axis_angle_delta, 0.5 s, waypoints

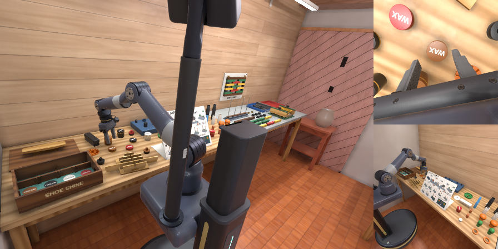R 634 137 82, -15 -14 -98, -68 73 0, 59. Base. Camera -441 472 688, 69 -61 -39, -61 -78 12

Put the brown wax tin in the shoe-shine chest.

position: 0.1 0.0 -6.2
base: 0.0 0.0 0.0
